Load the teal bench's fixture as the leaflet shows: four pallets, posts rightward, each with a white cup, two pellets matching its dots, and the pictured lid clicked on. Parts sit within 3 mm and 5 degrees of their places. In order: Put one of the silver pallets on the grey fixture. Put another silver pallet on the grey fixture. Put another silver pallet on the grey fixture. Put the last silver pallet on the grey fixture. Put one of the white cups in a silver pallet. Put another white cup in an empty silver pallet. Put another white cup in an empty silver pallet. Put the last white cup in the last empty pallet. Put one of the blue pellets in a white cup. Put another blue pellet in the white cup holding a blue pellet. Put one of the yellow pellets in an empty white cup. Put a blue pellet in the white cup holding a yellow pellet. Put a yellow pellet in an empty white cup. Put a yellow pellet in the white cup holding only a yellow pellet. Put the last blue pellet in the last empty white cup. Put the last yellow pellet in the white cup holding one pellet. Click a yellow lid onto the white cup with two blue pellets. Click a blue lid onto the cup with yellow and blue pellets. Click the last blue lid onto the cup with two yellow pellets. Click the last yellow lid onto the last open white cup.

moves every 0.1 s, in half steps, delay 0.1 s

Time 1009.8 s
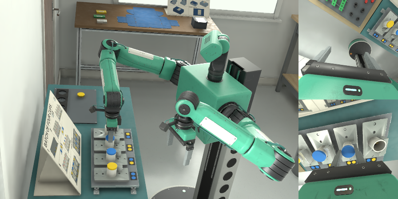C531 R487785629500600500487500599042e475713719 L553724533499600500455500590110e635708512

hold
R501500504
R499500504
hold
R501500504
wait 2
R501506504
R501510504
R501516504
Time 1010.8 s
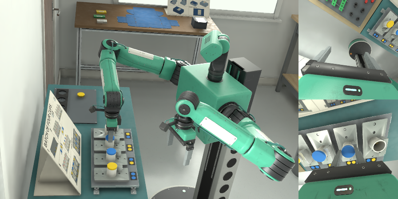C531 R486785629500600500487500599042e475714720 L553724533499600500455500590110e635707512

R501520504
R501522504
hold
hold
hold
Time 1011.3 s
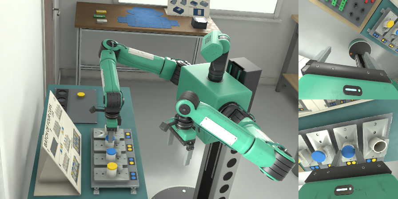C531 R486786629500600500487500599042e475714720 L553724533499600500456500590110e635707512

R499508504
R499500504500502500512
hold
R501498504
R503496504
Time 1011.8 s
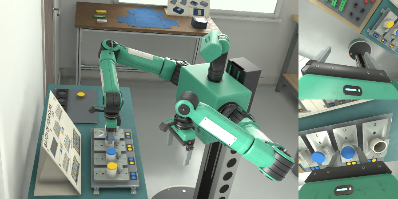C531 R486786629500600500488500599054e475714720 L552724533499600500456500590110e635708512

R502492502
R500474502
R497454509
R485452541
R470466579500500500506e508488580
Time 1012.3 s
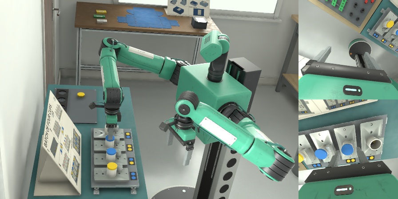C531 R485778633500600500488500599054e475711725 L553725533499600500456500590110e635708512

R461486599e511498596
R460504603e514514597
R460514603e518522596
R459514601e523522593
R459512601e529522590
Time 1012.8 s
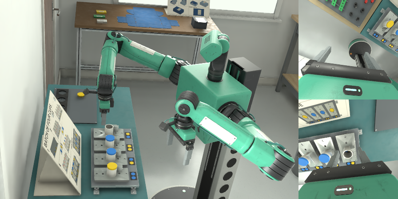C531 R473779660500600499488501599060e480714753 L552724533499600500455500590110e635707512

R460514603e532526586
R460514603e535526581
R460514603e541522580
R460512603e541524570
R459512601e542524565
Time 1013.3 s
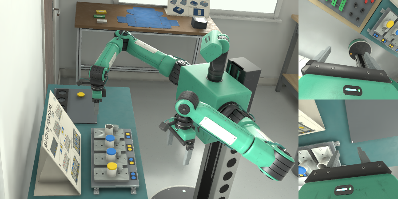C531 R462783689500600499488501599060e492721777 L553724533499600500456500590110e635708512

R459514601e544524561
R459514601e542524553
R459512601e541520547
R459512601
R459512601
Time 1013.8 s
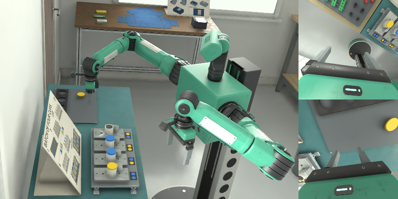C531 R450787717500600499488501599060e504727792 L552724533499600500456500590110e635707512

R459514601
R459514601
R461514601
R462520594
R466528583
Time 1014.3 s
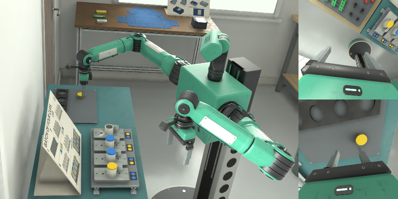C531 R438792745500600499488501599060e513732800 L552724534499600500456500590110e635707512

R479538555
R491540526
R497524509
R502506502
hold
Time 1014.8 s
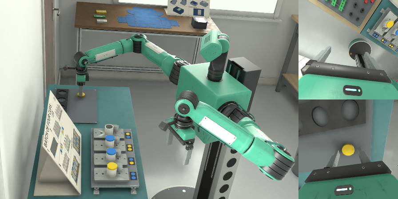C531 R435800753500600499488501599060e514734801 L552724533499600500455500590110e635707512

hold
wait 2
R502496498
R503496495
hold
hold
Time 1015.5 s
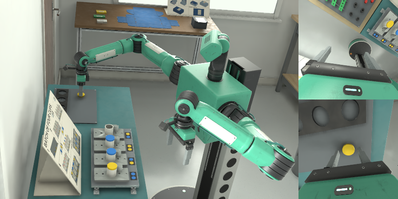C531 R435800752500600500488500599060e514734801 L552724533499600500456500590110e635707512

hold
R502506500
R502514502
R502516502
R502514502
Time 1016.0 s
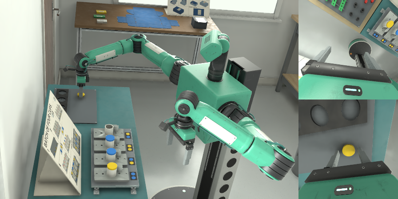C531 R435802752500600500488500599060e514734800 L552724533499600500456500590110e635707512

R502508500
hold
hold
R502498500500500502460
R502498502500500500460
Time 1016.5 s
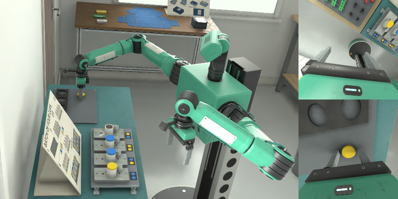C531 R435804752500600500488500599054e514734800 L552724533499600500456500590110e635707512

R502498502500500500460
R502498500500500500490
R502498500500500500490
R502498500500500500490
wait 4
R505474493
R511452482
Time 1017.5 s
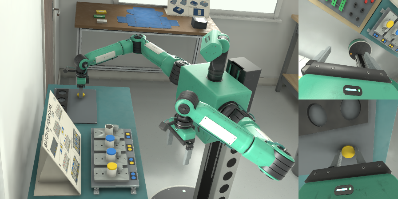C531 R435803752500600500488500599042e514734800 L552724534499600500455500590110e635707512

R526450453e495486495 Le500500500
R539456424
R546464408
R550474404
R549478402
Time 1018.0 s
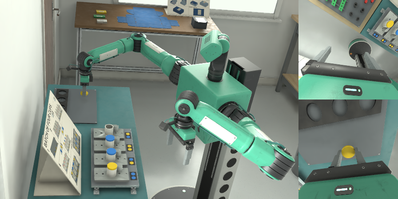C531 R444792734499600500488500599042e510731798 L552724533499600500455500590110e635707512

R549478402
R550478404e461474462
R550478406
R550478406
R550480404
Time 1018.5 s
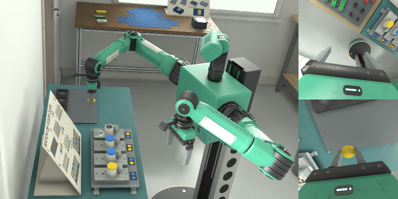C531 R457786707499600500488500599042e500725788 L552724533499600500456500590110e635707512

R548478404
R548478406e453470433
R548478406e454468427
R548478404e455472421
R550480404e458472416
